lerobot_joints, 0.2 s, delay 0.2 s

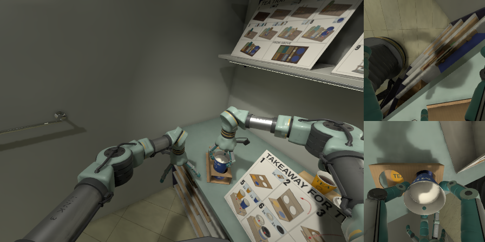R joints 90 43 -100 87 -119 96 59, 549 -277 132, -1 0 -100, -72 70 0, 70, tips 0 -42 146, 37 21 146, -38 22 147. L joints 77 -7 -98 45 -122 91 29, 579 -60 33, 1 0 -100, 100 3 1, 142, tips 0 109 127, 93 -54 131, -95 -55 129. Torso joints 381. Base. Camera 116 -14 657, 83 -11 -55, -13 -99 0
{"right_j1.pos": 89.6, "right_j2.pos": 43.1, "right_j3.pos": -99.6, "right_j4.pos": 87.4, "right_j5.pos": -119.0, "right_j6.pos": 96.3, "right_j7.pos": 59.5, "right_grip.pos": 49, "right_thumb_x.pos": 0.0, "right_thumb_y.pos": -41.8, "right_thumb_z.pos": 146.4, "right_index_x.pos": 37.2, "right_index_y.pos": 21.2, "right_index_z.pos": 146.4, "right_middle_x.pos": -38.3, "right_middle_y.pos": 21.7, "right_middle_z.pos": 146.5, "left_j1.pos": 76.9, "left_j2.pos": -7.0, "left_j3.pos": -97.8, "left_j4.pos": 45.5, "left_j5.pos": -122.4, "left_j6.pos": 90.6, "left_j7.pos": 28.8, "left_grip.pos": 100, "left_thumb_x.pos": 0.0, "left_thumb_y.pos": 108.8, "left_thumb_z.pos": 127.1, "left_index_x.pos": 92.6, "left_index_y.pos": -53.6, "left_index_z.pos": 130.8, "left_middle_x.pos": -95.1, "left_middle_y.pos": -54.8, "left_middle_z.pos": 129.2, "t1.pos": 381.5, "forward.pos": 0.0, "left.pos": 0.0, "turn_left.pos": 0.0}

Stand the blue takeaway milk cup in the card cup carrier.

{"right_j1.pos": 84.4, "right_j2.pos": 42.2, "right_j3.pos": -99.3, "right_j4.pos": 85.4, "right_j5.pos": -120.5, "right_j6.pos": 91.5, "right_j7.pos": 61.0, "right_grip.pos": 39, "right_thumb_x.pos": 0.0, "right_thumb_y.pos": -33.0, "right_thumb_z.pos": 144.6, "right_index_x.pos": 26.3, "right_index_y.pos": 15.0, "right_index_z.pos": 144.0, "right_middle_x.pos": -27.1, "right_middle_y.pos": 15.1, "right_middle_z.pos": 144.5, "left_j1.pos": 76.9, "left_j2.pos": -6.9, "left_j3.pos": -97.8, "left_j4.pos": 45.7, "left_j5.pos": -122.4, "left_j6.pos": 90.6, "left_j7.pos": 28.9, "left_grip.pos": 100, "left_thumb_x.pos": 0.0, "left_thumb_y.pos": 109.2, "left_thumb_z.pos": 127.7, "left_index_x.pos": 96.0, "left_index_y.pos": -55.8, "left_index_z.pos": 128.0, "left_middle_x.pos": -95.3, "left_middle_y.pos": -55.0, "left_middle_z.pos": 128.9, "t1.pos": 381.5, "forward.pos": 0.0, "left.pos": 0.1, "turn_left.pos": 0.0}
